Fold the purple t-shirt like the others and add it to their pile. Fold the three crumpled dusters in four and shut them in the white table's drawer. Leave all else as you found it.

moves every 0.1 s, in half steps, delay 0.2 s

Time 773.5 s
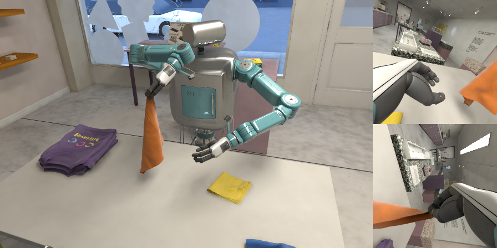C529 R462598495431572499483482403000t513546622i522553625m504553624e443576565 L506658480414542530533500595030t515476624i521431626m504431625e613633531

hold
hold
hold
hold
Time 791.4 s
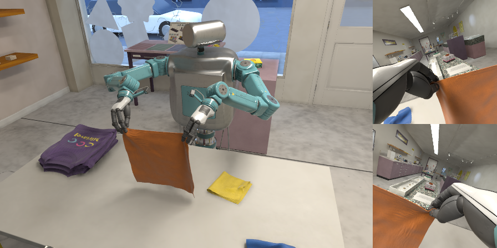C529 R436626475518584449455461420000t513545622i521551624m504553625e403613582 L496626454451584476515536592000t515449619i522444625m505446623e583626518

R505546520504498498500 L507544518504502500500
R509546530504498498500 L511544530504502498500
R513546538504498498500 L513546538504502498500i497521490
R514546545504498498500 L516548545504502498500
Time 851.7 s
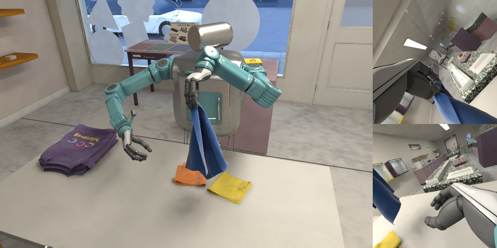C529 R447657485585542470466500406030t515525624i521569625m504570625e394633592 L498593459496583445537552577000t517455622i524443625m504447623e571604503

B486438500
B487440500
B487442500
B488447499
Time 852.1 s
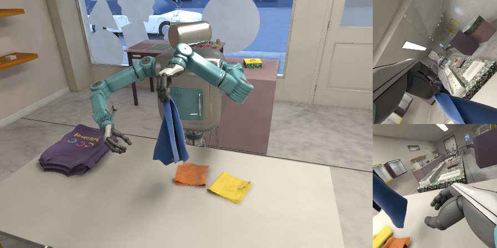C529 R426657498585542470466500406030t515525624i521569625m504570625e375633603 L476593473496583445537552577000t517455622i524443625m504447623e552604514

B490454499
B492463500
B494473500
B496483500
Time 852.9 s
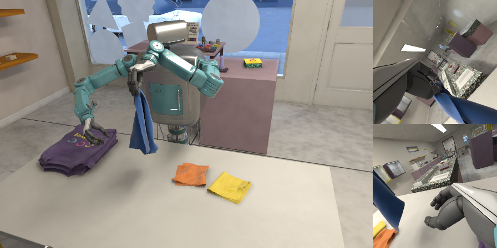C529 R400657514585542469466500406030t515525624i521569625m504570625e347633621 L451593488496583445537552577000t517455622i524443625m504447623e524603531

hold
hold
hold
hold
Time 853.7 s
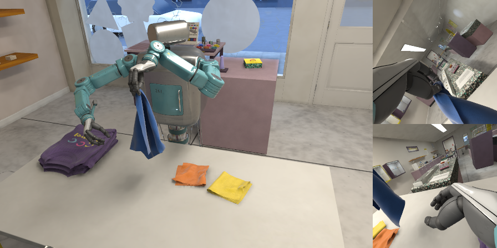C529 R400657514585542469466500406030t515525624i521569625m504570625e347633621 L451593488496583445537552577000t517455622i524443625m504447623e524603531

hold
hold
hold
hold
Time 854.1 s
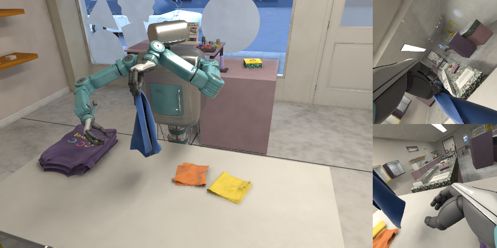C529 R400657514585542469466500406030t515525624i521569625m504570625e347633621 L451593488496583445537552577000t517455622i524443625m504447623e524603531

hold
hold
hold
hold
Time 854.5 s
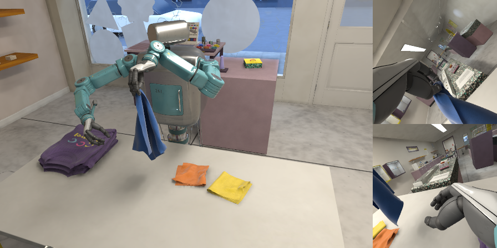C529 R400657514585542469466500406030t515525624i521569625m504570625e347633621 L451593488496583445537552577000t517455622i524443625m504447623e524603531

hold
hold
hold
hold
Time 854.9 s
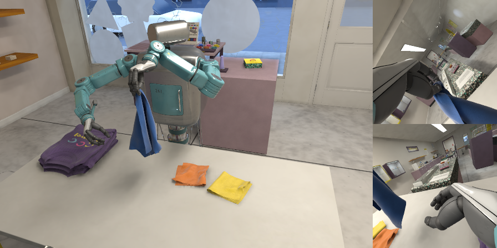C529 R400657514585542469466500406030t515525624i521569625m504570625e347633621 L451593488496583445537552577000t517455622i524443625m504447623e524603531

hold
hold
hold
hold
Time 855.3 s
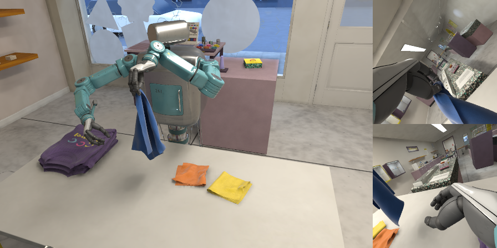C529 R400657514585542469466500406030t515525624i521569625m504570625e347633621 L451593488496583445537552577000t517455622i524443625m504447623e524603531

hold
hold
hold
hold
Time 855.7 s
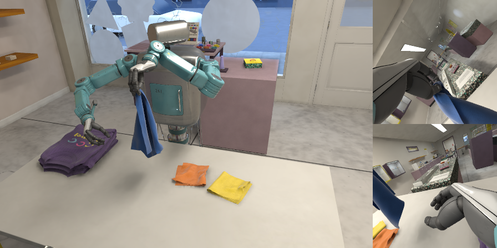C529 R400657514585542470466500406030t515525624i521569625m504570625e347633621 L451593488496583445537552577000t517455622i524443625m504447623e524603531

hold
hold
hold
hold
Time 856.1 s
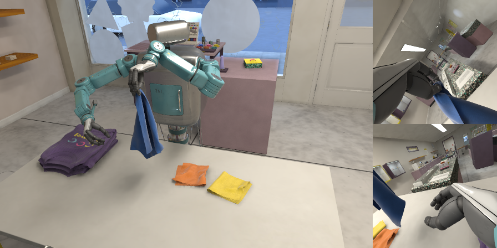C529 R400657514585542470466500406030t515525624i521569625m504570625e347633621 L451593488496583445537552577000t517455622i524443625m504447623e524603531

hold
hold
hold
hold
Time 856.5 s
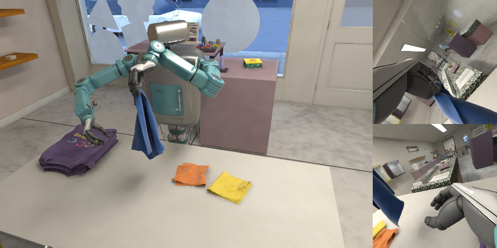C529 R400657514585542469466500406030t515525624i521569625m504570625e347633621 L451593488496583445537552577000t517455622i524443625m504447623e524603531

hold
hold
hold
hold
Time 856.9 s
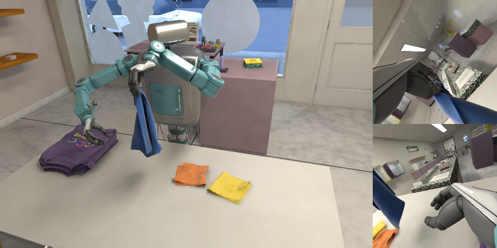C529 R400657514585542470466500406030t515525624i521569625m504570625e347633621 L451593488496583445537552577000t517455622i524443625m504447623e524603531

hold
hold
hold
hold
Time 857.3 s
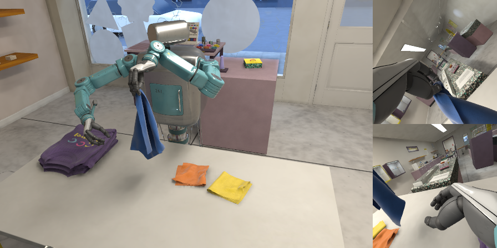C529 R400657514585542469466500406030t515525624i521569625m504570625e347633621 L451593488496583445537552577000t517455622i524443625m504447623e524603531

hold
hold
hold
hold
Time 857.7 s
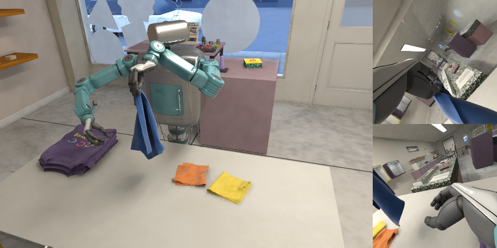C529 R400657514585542469466500406030t515525624i521569625m504570625e347633621 L451593488496583445537552577000t517455622i524443625m504447623e524603531

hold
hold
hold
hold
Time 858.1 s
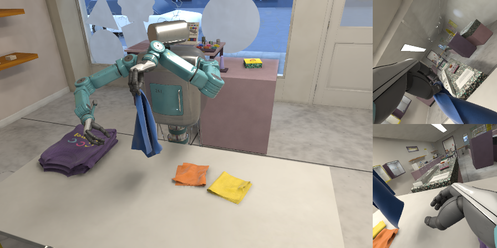C529 R400657514585542470466500406030t515525624i521569625m504570625e347633621 L451593488496583445537552577000t517455622i524443625m504447623e524603531

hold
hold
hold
R502500496500496500500 L502502506500512500500
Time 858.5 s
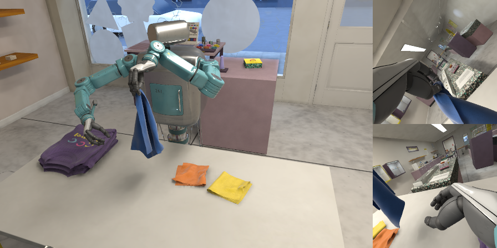C529 R400657514585542469466500406030t515525624i521569625m504570625e347633621 L451593488496583445537552577000t517455622i524443625m504447623e524603531

R502500492500492500500 L504504514502522502500
R504498492500490500500 L507506516504526502500
R502498492500490500500 L505506516504528502500
R502500492500490500500 L503506516502528502500
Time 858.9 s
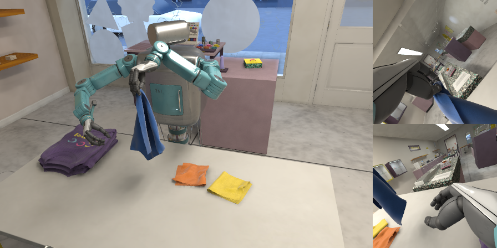C529 R401657513587542474471500404030t515525624i521569625m504570625e349635619 L451593491489584447546552572000t517455622i524443625m504447623e529606531

R504500492500490500500 L506506514502528504500
R504498490500490500500 L506506514504528504500
R502498490500490500500 L506506514504528502500
R502500492500490500500 L503506516502528502500
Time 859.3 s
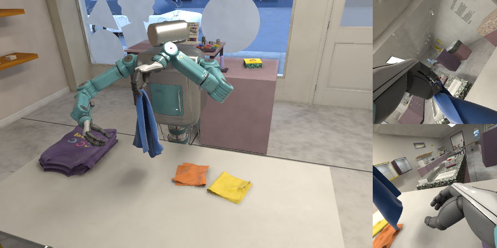C529 R402657511588542480478500402030t515525624i521569625m504570625e351637616 L452595494476585452559551562000t517455622i524443625m504447623e536611531

R504500492500490500500 L506506514502526502500
R504500492500490500500 L506506514504526502500
R504498492500490500500 L506506514504528502500
R504498494500490500500 L504506514504528502500
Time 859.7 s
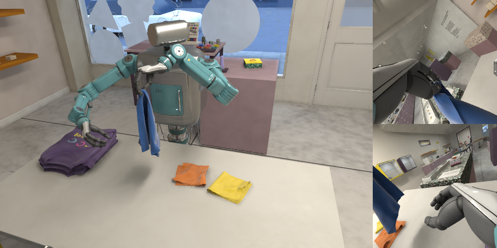C529 R403657510590542486485500401030t515525624i521569625m504570625e353639613 L453596497468585458569551551000t517454622i524443625m504447623e540613532

R506498494500492500500 L504506514504526500500
R504498494500492500500 L503506516504526498500
R504498494500492500500 L503506516506526498500
R506500494500492500500 L503506516506528500500
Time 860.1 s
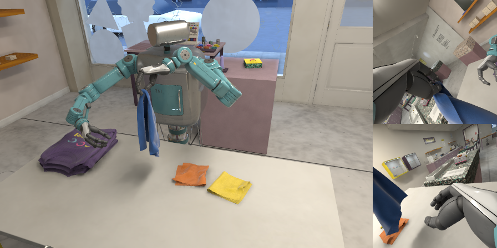C529 R404657509590542493492500400030t515525624i521569625m504570625e357639608 L453597501459586469579550536000t517454621i524443625m504447623e545616533

R506500494500492500500 L503508516504528500500
R506500494500492500500 L504506514504526498500
R504498494500492500500 L503506516506526498500
R506498496500492500500 L503508516506526498500i496522490
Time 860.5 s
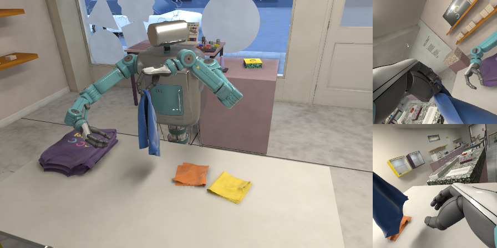C529 R405656508591542498498500400030t515525624i521569625m504570625e358639606 L454599505455587479584549523000t517454621i524442625m504447623e546618533

R506498496500492500500 L504508514504526500500
R506500494500492500500 L503506516504528500500
R504500494500494502500 L501506516506528498500
R506500494500492500500 L501506516506526498500
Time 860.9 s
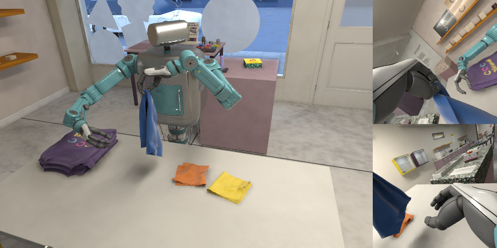C529 R406656507591542504504500400030t515525624i521569625m504570625e362638601 L455600509453588493588548506000t515454621i520442625m504448623e544620533

R506500496500492500500 L502506514504524498500
R504498496 L502504508502516500500
hold
hold
